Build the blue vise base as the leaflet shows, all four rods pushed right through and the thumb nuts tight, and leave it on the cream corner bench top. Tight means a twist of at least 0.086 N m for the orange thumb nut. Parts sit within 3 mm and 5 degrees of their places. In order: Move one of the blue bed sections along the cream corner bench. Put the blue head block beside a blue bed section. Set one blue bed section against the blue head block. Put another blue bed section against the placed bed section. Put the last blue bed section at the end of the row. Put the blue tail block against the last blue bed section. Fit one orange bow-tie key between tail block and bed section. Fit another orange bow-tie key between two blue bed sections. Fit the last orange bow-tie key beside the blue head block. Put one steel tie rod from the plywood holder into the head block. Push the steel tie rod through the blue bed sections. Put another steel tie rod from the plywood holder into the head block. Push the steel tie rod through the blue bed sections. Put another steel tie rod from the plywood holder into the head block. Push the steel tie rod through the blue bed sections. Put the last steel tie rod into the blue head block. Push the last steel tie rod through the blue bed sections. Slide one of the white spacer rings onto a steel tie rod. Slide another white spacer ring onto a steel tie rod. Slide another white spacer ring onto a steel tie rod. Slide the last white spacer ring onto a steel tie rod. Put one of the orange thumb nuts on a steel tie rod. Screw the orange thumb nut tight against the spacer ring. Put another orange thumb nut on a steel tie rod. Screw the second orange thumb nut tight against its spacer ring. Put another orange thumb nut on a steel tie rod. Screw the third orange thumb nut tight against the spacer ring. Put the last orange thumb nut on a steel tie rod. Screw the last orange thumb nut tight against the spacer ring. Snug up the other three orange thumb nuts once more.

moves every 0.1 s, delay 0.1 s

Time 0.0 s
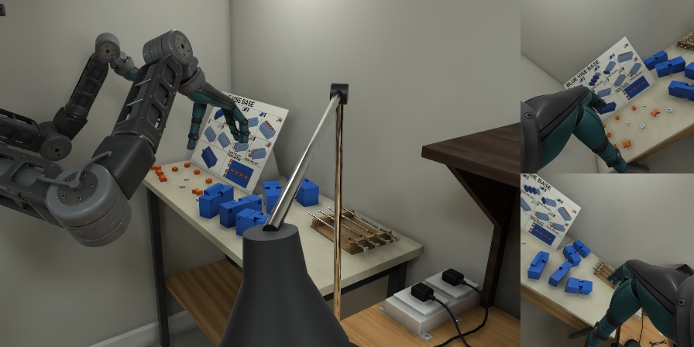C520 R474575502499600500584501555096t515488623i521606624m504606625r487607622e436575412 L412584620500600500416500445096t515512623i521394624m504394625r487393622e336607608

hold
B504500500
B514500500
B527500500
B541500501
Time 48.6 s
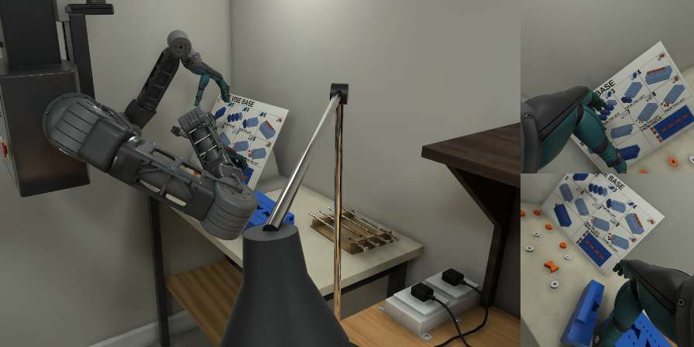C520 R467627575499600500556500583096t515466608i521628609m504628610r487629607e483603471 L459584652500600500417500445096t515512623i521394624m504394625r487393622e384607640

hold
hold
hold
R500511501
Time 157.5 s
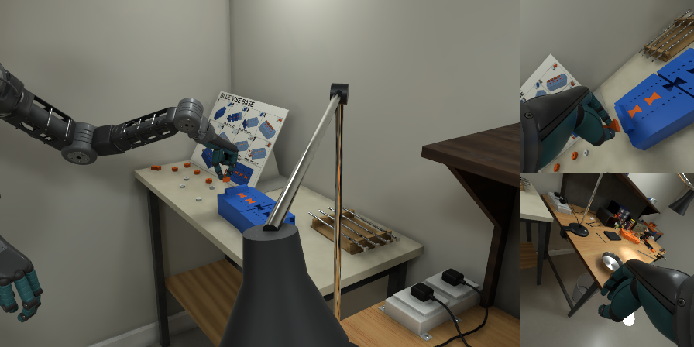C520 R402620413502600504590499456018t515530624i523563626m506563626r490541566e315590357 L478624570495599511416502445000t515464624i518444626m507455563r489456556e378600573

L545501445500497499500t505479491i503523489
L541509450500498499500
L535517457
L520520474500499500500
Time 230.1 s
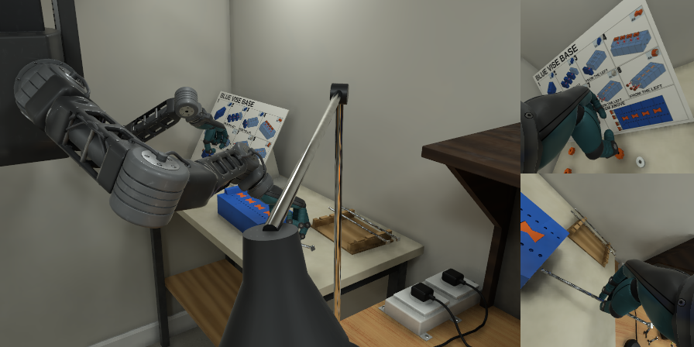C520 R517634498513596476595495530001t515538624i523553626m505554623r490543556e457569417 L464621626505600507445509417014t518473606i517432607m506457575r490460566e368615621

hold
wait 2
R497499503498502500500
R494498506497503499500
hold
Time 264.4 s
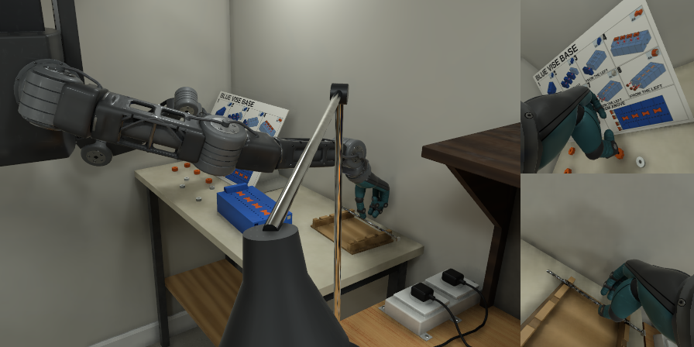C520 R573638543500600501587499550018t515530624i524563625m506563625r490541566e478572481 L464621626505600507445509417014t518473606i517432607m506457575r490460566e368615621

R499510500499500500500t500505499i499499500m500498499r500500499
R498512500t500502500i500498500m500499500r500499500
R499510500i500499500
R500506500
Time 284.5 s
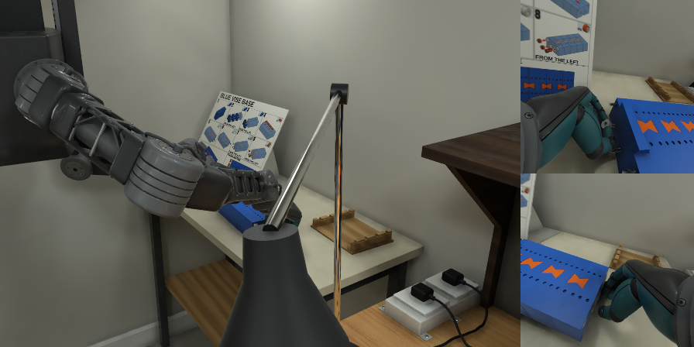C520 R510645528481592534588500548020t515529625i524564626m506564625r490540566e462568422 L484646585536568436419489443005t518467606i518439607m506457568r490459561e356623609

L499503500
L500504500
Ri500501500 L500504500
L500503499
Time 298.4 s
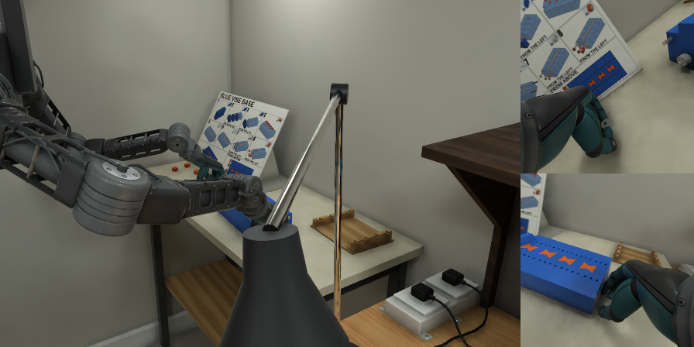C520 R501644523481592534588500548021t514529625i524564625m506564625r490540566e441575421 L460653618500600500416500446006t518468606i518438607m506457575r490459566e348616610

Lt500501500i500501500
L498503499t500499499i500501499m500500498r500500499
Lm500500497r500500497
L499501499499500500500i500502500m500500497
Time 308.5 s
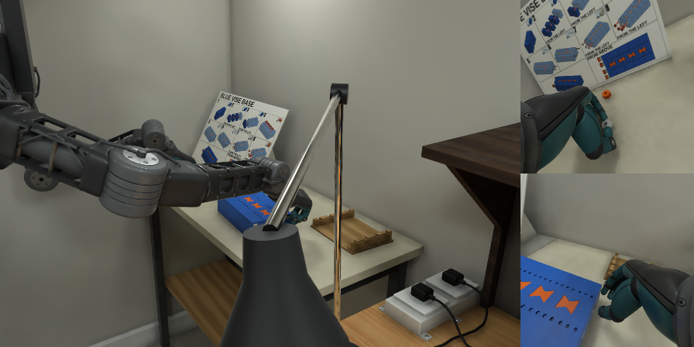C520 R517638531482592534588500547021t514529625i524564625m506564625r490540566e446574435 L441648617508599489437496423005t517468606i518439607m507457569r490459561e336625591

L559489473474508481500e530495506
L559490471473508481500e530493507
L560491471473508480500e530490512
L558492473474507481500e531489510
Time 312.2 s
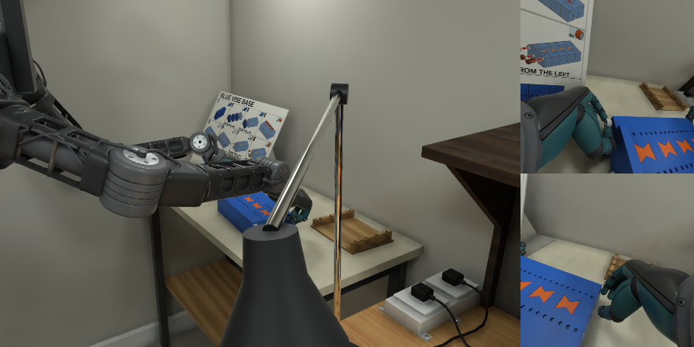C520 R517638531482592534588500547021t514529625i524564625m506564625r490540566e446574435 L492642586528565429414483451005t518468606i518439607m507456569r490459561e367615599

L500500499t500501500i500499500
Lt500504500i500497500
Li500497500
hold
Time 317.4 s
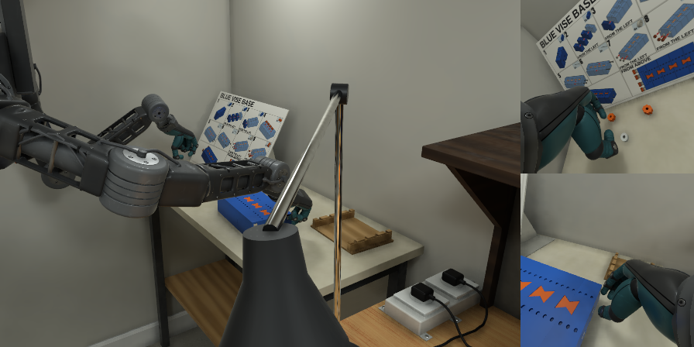C520 R517638531482592534588500547021t514529625i524564625m506564625r490540566e446574435 L435632639500600500440500420015t518474606i517432608m507456574r490460566e343624593

L499538499e483501503
L500533499e488502498
L501520499
hold
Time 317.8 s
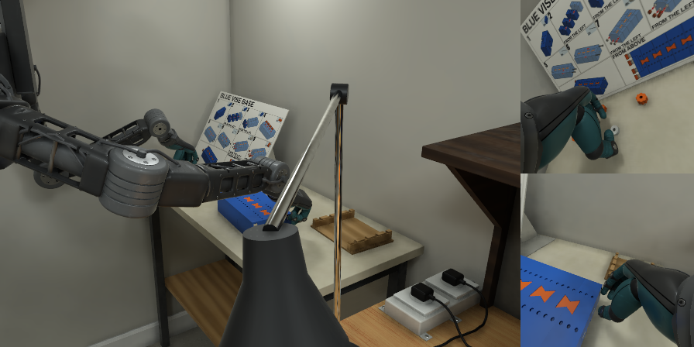C520 R517638531482592534588500547021t514529625i524564625m506564625r490540566e446574435 L435647639499600500439499420015t518474606i517432608m507456574r490460566e337625593

hold
hold
hold
L499506500
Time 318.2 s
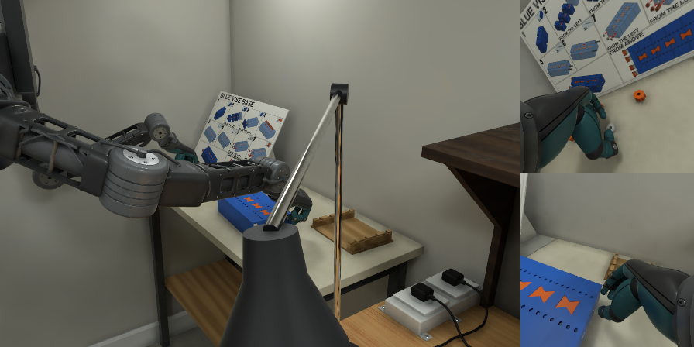C520 R517638531482592534588500547021t514529625i524564625m506564625r490540566e446574435 L435648639499600500440499420015t518474606i517432608m507456574r490460566e337625593

L499511501
L499514502
L500512502
L500507501
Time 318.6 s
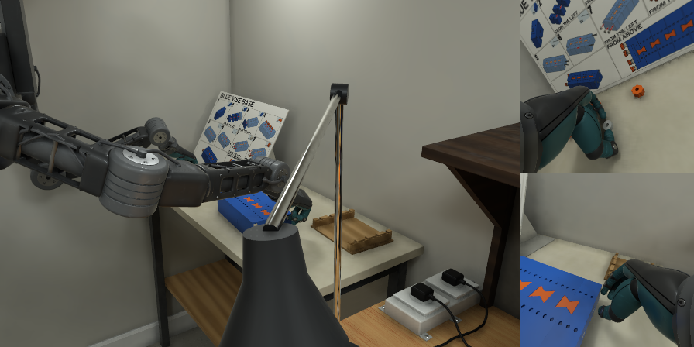C520 R517638531482592534588500547021t514529625i524564625m506564625r490540566e446574435 L435652639499600500440499420015t518474606i517432608m507456574r490460566e336625593

hold
L499502499500500500500
Lt500495500i500504501
hold
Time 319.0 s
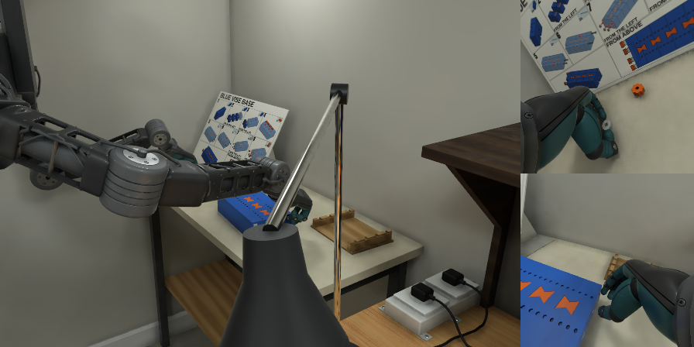C520 R517638531482592534588500547021t514529625i524564625m506564625r490540566e446574435 L435653640500600500440500420013t518473606i517434607m507456574r490460566e336625592

Li500504501
Lt500498500i500504500
Li501504500
Li501504500
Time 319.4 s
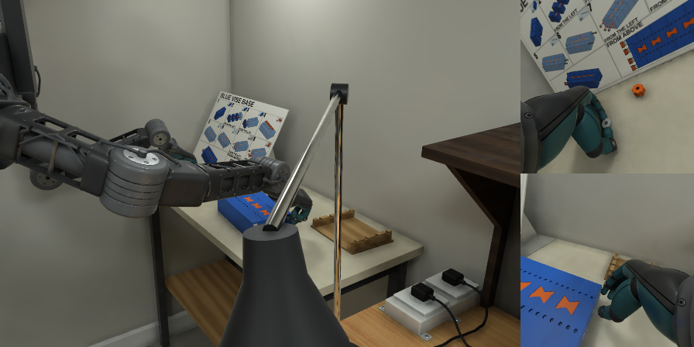C520 R517638531482592534588500547021t514529625i524564625m506564625r490540566e446574435 L435653640500600500440500420007t518469606i518438607m507456574r490460566e336625592

Lt500501500i500501500m500500499r500500499
Lt500500499m500500497r500500497
Lt500497499i500502500
R500500499 L500501498499500500500m500500497r500500497
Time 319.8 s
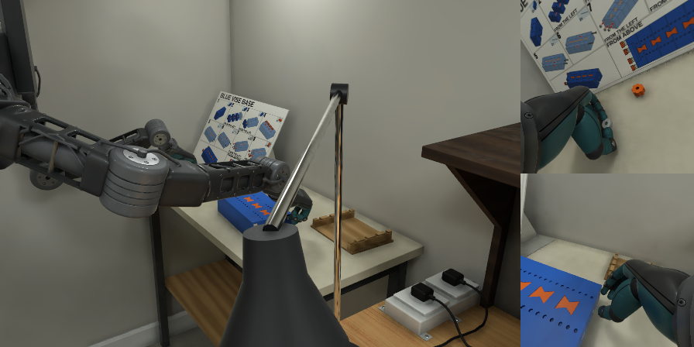C520 R517638531482592534588500547021t514529625i524564625m506564625r490540566e446574435 L435653640500600500440500420006t517469606i518439607m507456572r490460563e336625592

R501500496 L503494492497501498500m500500497r500499498
R501500493 L509486482493503495500r500499498
R494500488e498495487 L519483464486506489500e499499501
R484500486 L528486448479509483500e498500497
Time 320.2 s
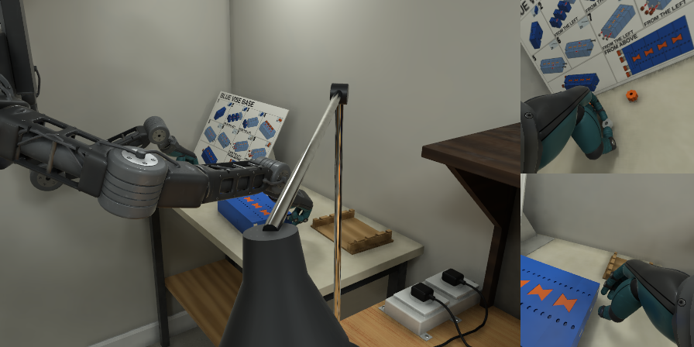C520 R517638529482592534588500547021t514529625i524564625m506564625r490540566e446574434 L438649634505600493437498422005t517468606i518439608m507456569r490459561e337625591

R475500484 L531490441475511481500e496500499
R470501483500500500500 L532490438474511480500e498501498
R469500483 L533490439474511480500e498500500
R469500484 L534491439474510480500e500500501
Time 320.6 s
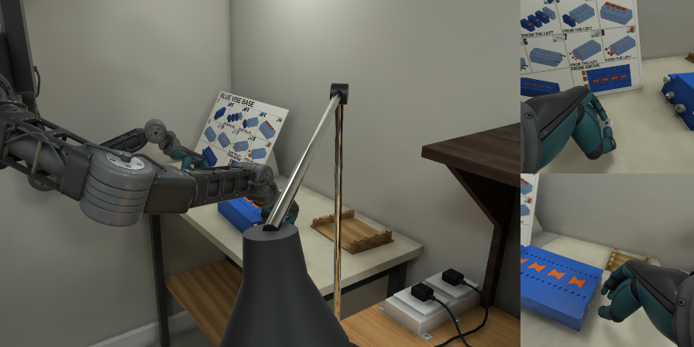C520 R504638522482592534588500547021t514529625i524564625m506564625r490540566e442572420 L454643604529583452423491437005t517468606i518439608m507456569r490459561e335625591

R473500488 L533492441475510481500e504500499
R478500493 L530494445477509483500e507500498
R487499499 L523499460485505488500e506499502
R494500503 L514504476493502494500e504500501
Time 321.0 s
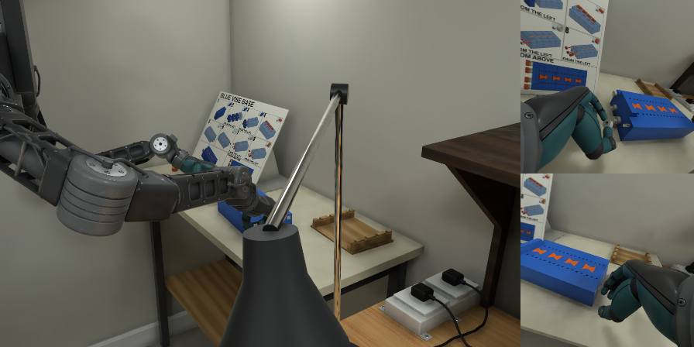C520 R495638518482592534588500547021t514529625i524564625m506564625r490540566e438571413 L466640581538556427414492449005t517468606i518439608m507456569r490459561e338625591

R497501505 L506505489
R498500504
hold
hold
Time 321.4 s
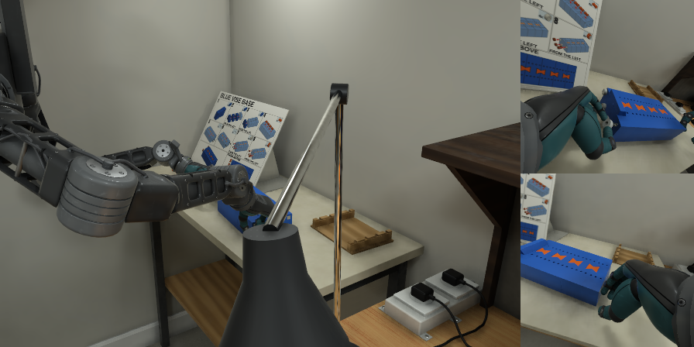C520 R494638519482592534588500547021t514529625i524564625m506564625r490540566e438571413 L468641578539554425414493450005t517468606i518439608m507456569r490459561e339625591

hold
hold
Lt501499500i501503498m500500499
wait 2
L500499500501499500500
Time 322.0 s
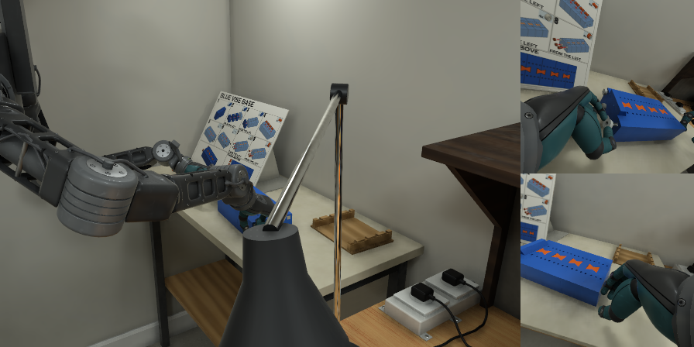C520 R494638519482592534588500547021t514529625i524564625m506564625r490540566e438571413 L468641578539554425414493450005t518468606i519440607m507456568r490459561e339625591

L500498500501497499500
L501498498
L502500497
L502501498
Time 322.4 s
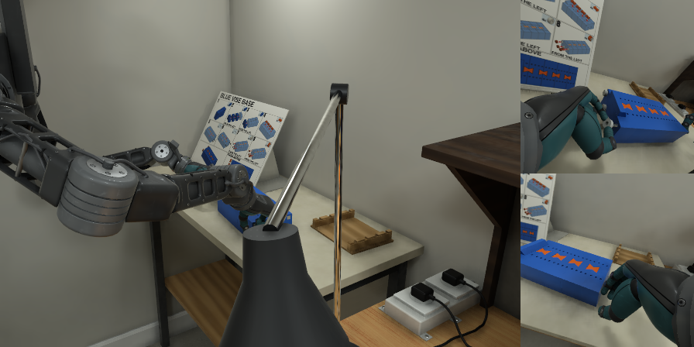C520 R494638519482592534588500547021t514529625i524564625m506564625r490540566e438571413 L468640578541555427415494448005t518468607i519440607m507456568r490459561e338626589

L501502499
L500502499
L500503499
L500503500
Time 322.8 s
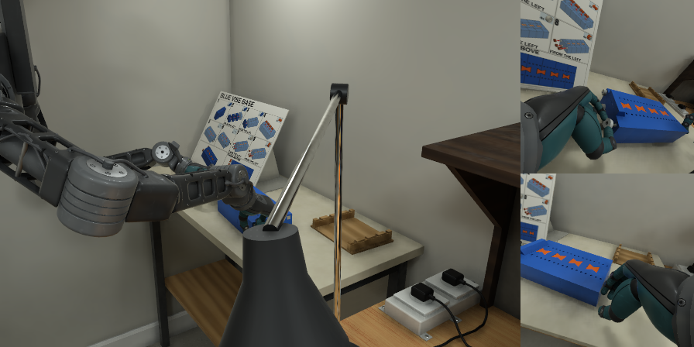C520 R494638519482592534588500547021t514529625i524564625m506564625r490540566e438571413 L469641577541555427415494448005t518468607i519440607m507456568r490459561e339626589

L500503499
hold
L501501499
L501500499
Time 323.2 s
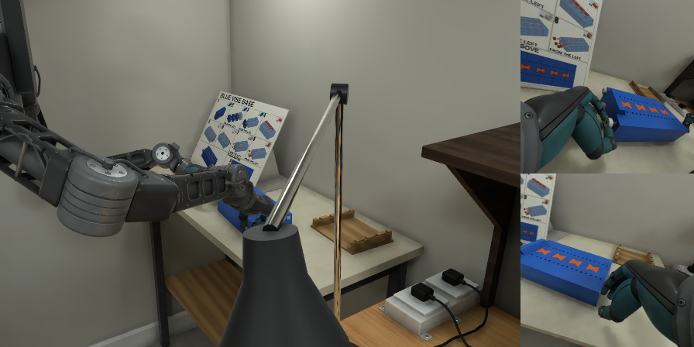C520 R494638519482592534588500547021t514529625i524564625m506564625r490540566e438571413 L469642577541555427415494448005t518468607i519440607m507456568r490459561e339626589

hold
hold
hold
hold
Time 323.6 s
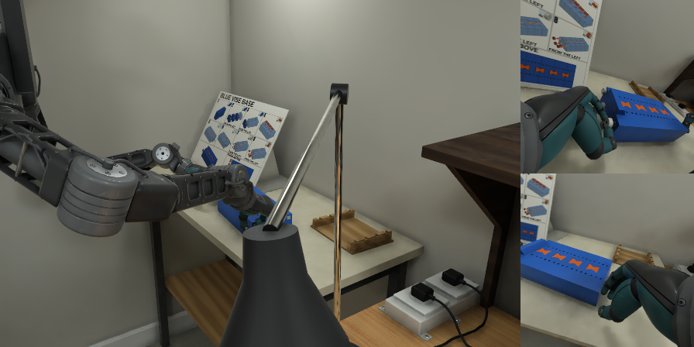C520 R494638519482592534588500547021t514529625i524564625m506564625r490540566e438571413 L469642577541555427415494448005t518468607i519440607m507456568r490459561e339626588

L501500498500502500500
L502500496500505501500
L503500496499506502500
L503500496499505501500i500501500
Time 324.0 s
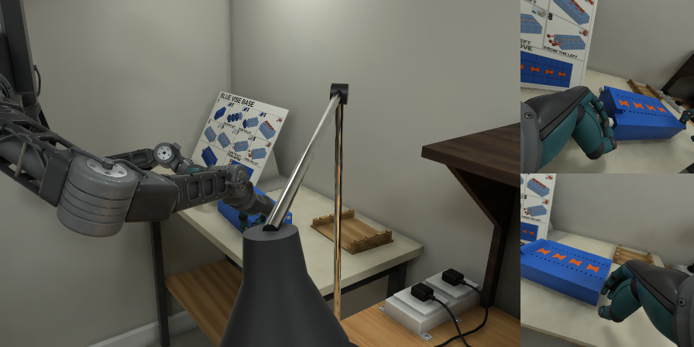C520 R494638519482592534588500547021t514529625i524564625m506564625r490540566e438571413 L469642576537555425413493452005t518468607i519440607m507456568r490459561e340625590

Lt500499500
Lt500501500i500499500
Lt500504500i500497499
hold
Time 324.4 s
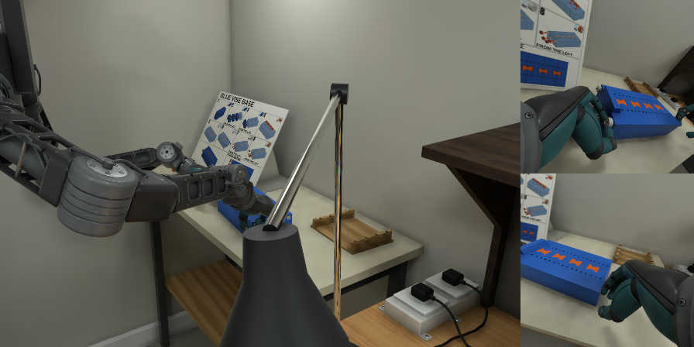C520 R494638519482592534588500547021t514529625i524564625m506564625r490540566e438571413 L470642575534554424411492455008t518470607i519438607m507456568r490459561e342625591

Lt500502500i500498500
Li499498501m500500503r500501503
L499499502t499500500m500500505r500501504
L498498505
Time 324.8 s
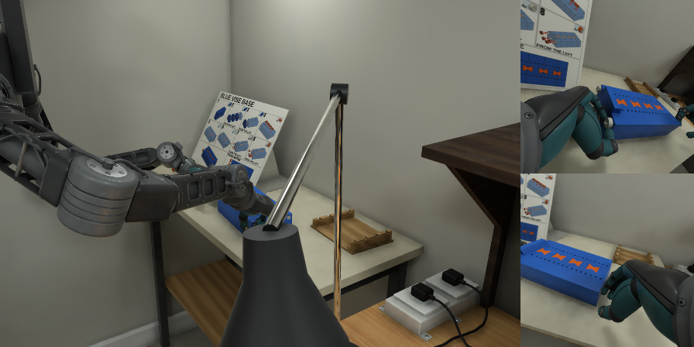C520 R494638519482592534588500547021t514529625i524564625m506564625r490540566e438571413 L470642575534554424411492455011t518472607i518436607m507456570r490459563e342625591

L495497511m500500503r500500502
L493496514
L494498510r500500501
L498499503
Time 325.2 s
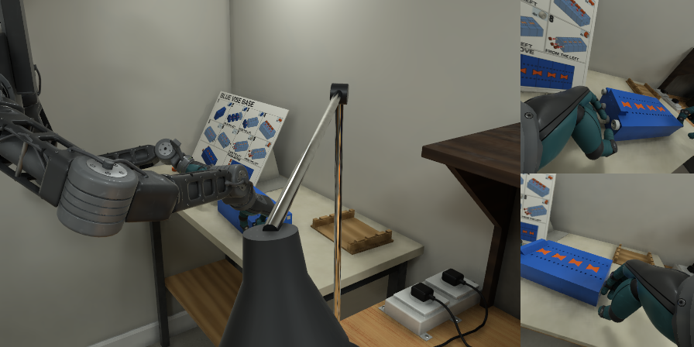C520 R494638519482592534588500547021t514529625i524564625m506564625r490540566e438571413 L468640579535555424411492454011t517472607i518435608m507456574r490460565e340624594

hold
hold
hold
hold
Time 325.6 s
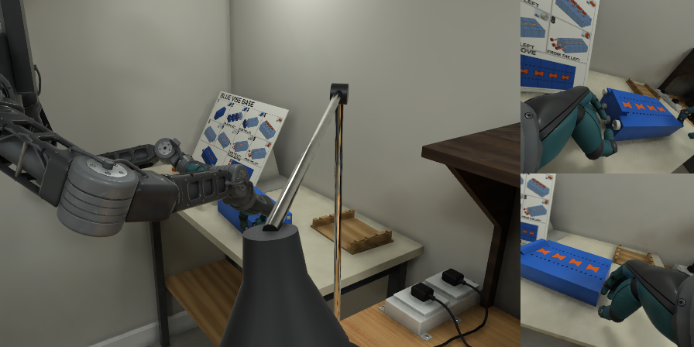C520 R494638519482592534588500547021t514529625i524564625m506564625r490540566e438571413 L467640579534555424411492455011t517472607i518435608m507456574r490460566e340624594

hold
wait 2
L500491500
L500483500
L500486501
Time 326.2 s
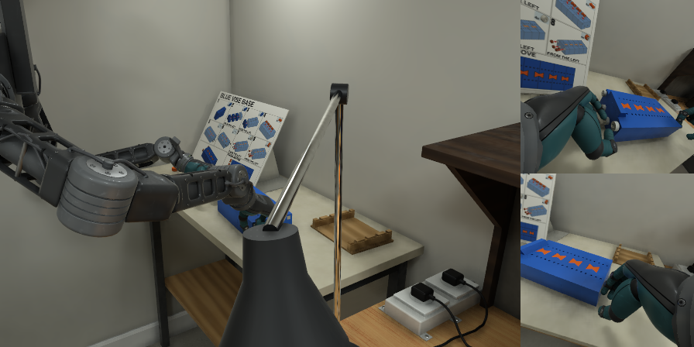C520 R494638519482592534588500547021t514529625i524564625m506564625r490540566e438571413 L467637579534554424411492455011t517472607i518435608m507456574r490460566e340624595

hold
hold
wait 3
Lt501502504i499496506
Lt500513513i497483515
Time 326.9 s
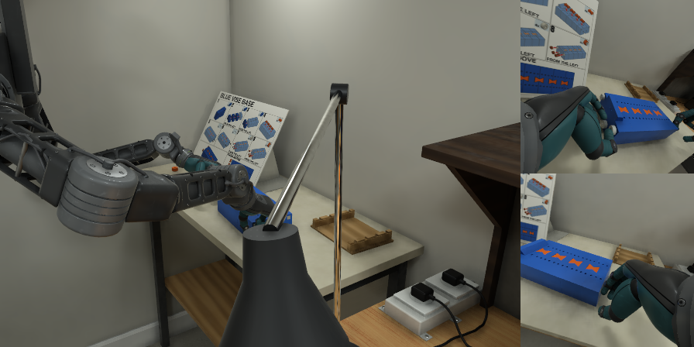C520 R494638519482592534588500547021t514529625i524564625m506564625r490540566e438571413 L467636580534554424411492455012t518472608i517434610m507456574r490460566e340624595

Lt501527517i497469516
Lt499530512i499467508
Lt499525503
Lt497513499i501492498
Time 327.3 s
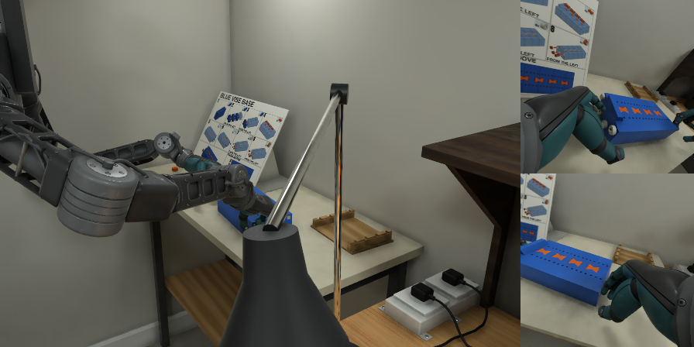C520 R494638519482592534588500547021t514529625i524564625m506564625r490540566e438571413 L467636580534555424411492455064t517505625i515397624m507456574r490460566e340624595

Lt498507498
Li500499500
hold
hold
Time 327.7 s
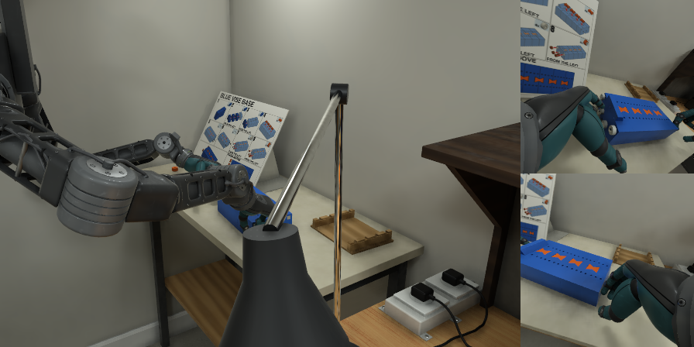C520 R494638519482592534588500547021t514529625i524564625m506564625r490540566e438571413 L467636580534555424411492455072t515512623i515394624m507456574r490460566e340624595

R502500497 L497501512508498507500t500494501i500503501
R504501494 L495502525517496514500t500482502i500511502
R508502494 L494502536524494519500t500483501i500511501
R512503497 L492503542528492522500t500487500i500513500
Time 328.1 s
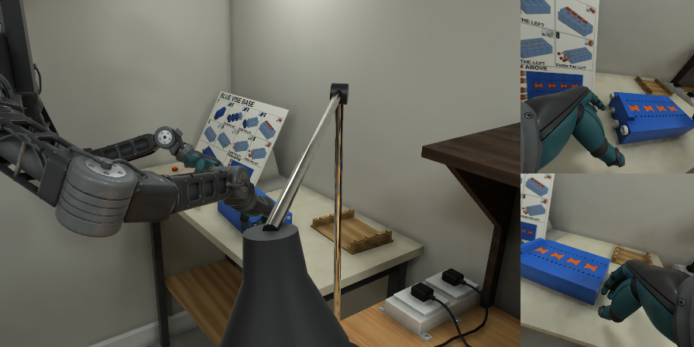C520 R495638518482592534588500547021t514529625i524564625m506564625r490540566e438571413 L466637587529570435414489450056t515500624i515403626m507456574r490460566e342623598

R519507505 L491502545530491523500t500487500i500511500
R525511513 L492502545531492523500t500484500i500512500
R527512517 L493501545531492524500t500486500i500512500
R526511517 L493500545531491524500i500512500
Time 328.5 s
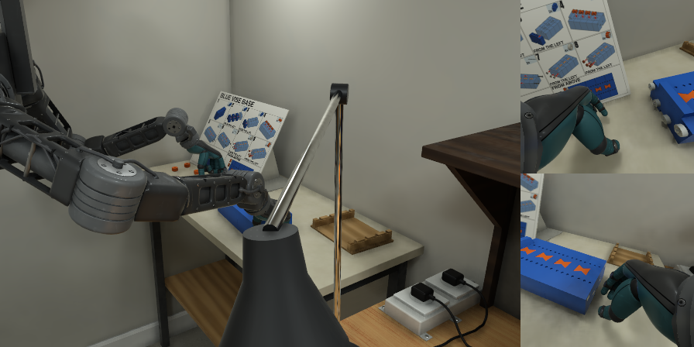C520 R504642521482592534588500547021t514529625i524564625m506564625r490540566e441573418 L461639607506597475426488434030t515482624i515418625m507456574r490460566e351617608

R518508514 L492499544531491524500t500499500i500510500
R509505511 L492501542530492523500t500499500i500505500
R503503506 L494506532523495518500i500502500
R500501502 L497511519514497512500t500496499i500504499m500500498r500500498
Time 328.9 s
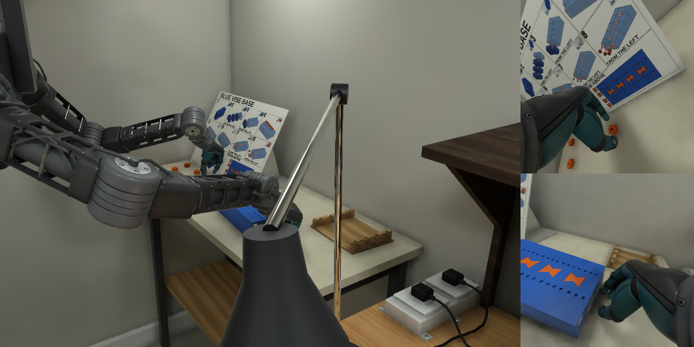C520 R511644527482592534588500547021t514529625i524564625m506564625r490540566e444576428 L457639627475595517438497422020t515477624i515429625m507456574r490460566e363609613

L498509508507498506500t500499500i500502500m499500500r500500501
L499504502t500497499i500504499m500500499r500500499
Lt500499500i500501500m500500501r500500501
R500500501 Lt500501500i500499500m500500502
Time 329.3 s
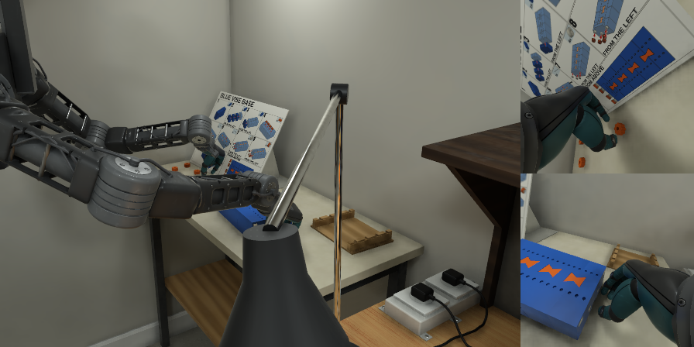C520 R511645527482592534588500547021t514529625i524564625m506564625r490540566e444576429 L456642631467591524440500420015t515474624i515432625m506456573r490460565e367607613

hold
R500500500
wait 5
L500501499
hold
hold
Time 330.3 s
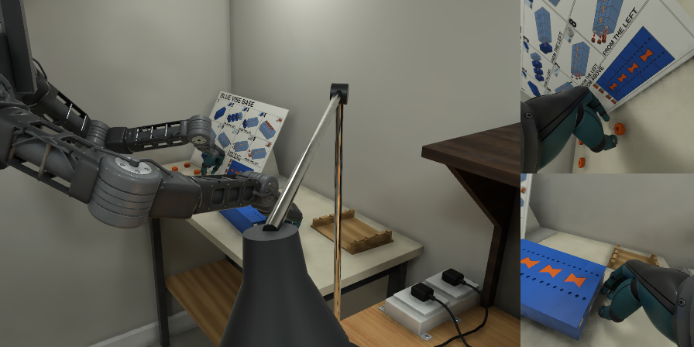C520 R511645527482592534588500547021t514529625i524564625m506564625r490540566e444576429 L456642631467591524440500420018t515476624i515430625m506456575r490460566e367607613

hold
L501505498500501500500
L502510497
L501513497
L500512499
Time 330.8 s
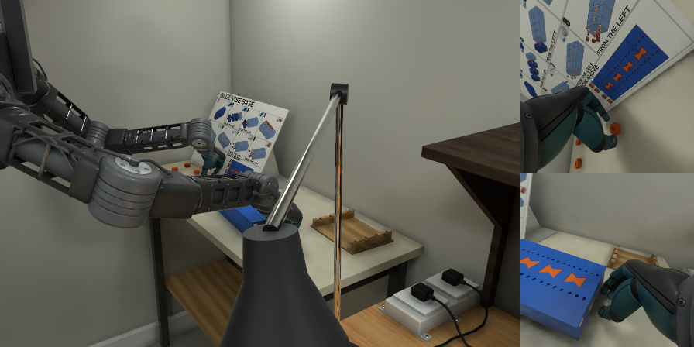C520 R511645527482592534588500547021t514529625i524564625m506564625r490540566e444576429 L457645630467591525439500421018t515476624i515430625m506456575r490460566e367608613

L500508500
hold
hold
Lt500496500i500503500
hold
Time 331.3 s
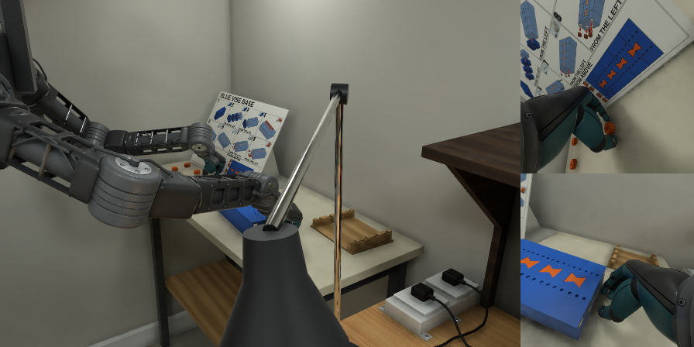C520 R511645527482592534588500547021t514529625i524564625m506564625r490540566e444576429 L457648630467591525439500421018t515476624i515430625m506456575r490460566e367608612

Li500504500
Lt500497500i500504500
Li500504500
Lt500498500i500504500
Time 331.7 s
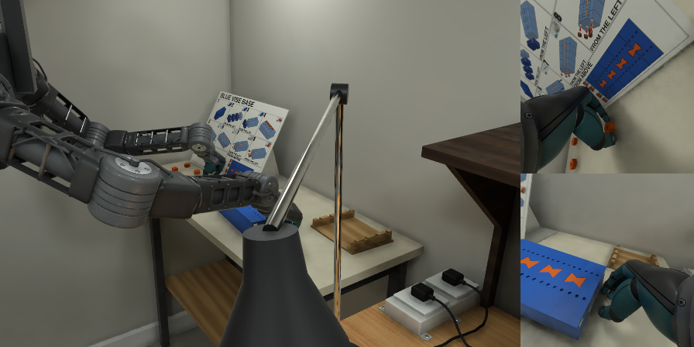C520 R511645527482592534588500547021t514529625i524564625m506564625r490540566e444576429 L457648630468591525439500421010t515471624i516435625m506456575r490460566e367608612

Lt500497500i500504500
Lt499500500i500501500
Lt500496499i500504499m500500498r500500499
Lt501493498i501507498m500500497r500500497
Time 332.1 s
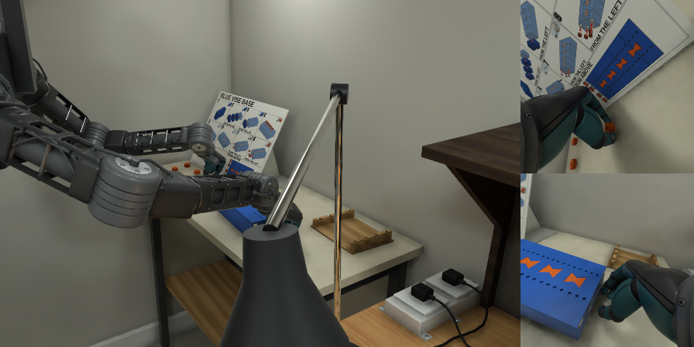C520 R511645527482592534588500547021t514529625i524564625m506564625r490540566e444576429 L457648630468591525439500421009t515471624i515437626m506456575r490460566e367608612

Lm500500497
Lt501492498i501508498m500500497r500500497
Lm500500497r500500497
Lm500500497
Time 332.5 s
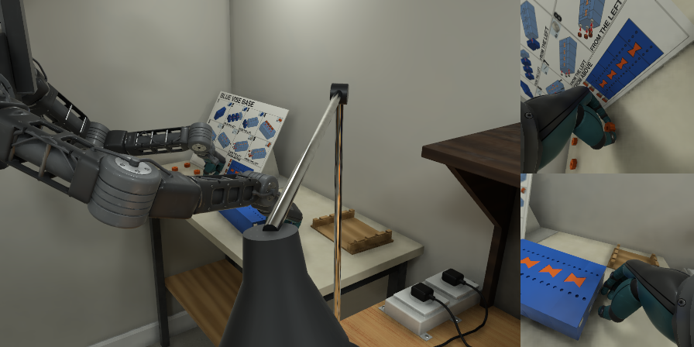C520 R511645527482592534588500547021t514529625i524564625m506564625r490540566e444576429 L457648630467591525439500421008t515470624i516438625m506456571r490460563e367608612

Lm500500497r500499497
hold
Lt501492498m500500497r500499497
L500499499499500500500
R499500501 L503492496496500498500m500500497r500499498
